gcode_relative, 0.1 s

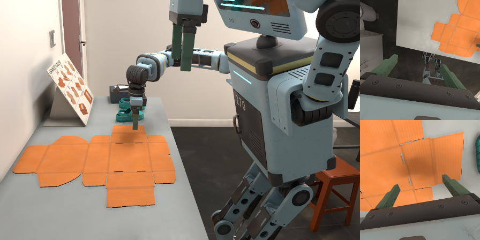R 500 -230 84, 4 2 -100, 2 -100 -2, 110. L 427 317 475, 0 0 -100, 0 -100 0, 110. Base. Camera 545 923 594, -19 -90 -39, -98 17 8

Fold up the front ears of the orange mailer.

T1 G91 G1 X-2.5 Y-1.7 Z-0.6 A-0.6 B0.7 C-0.5 S110.0
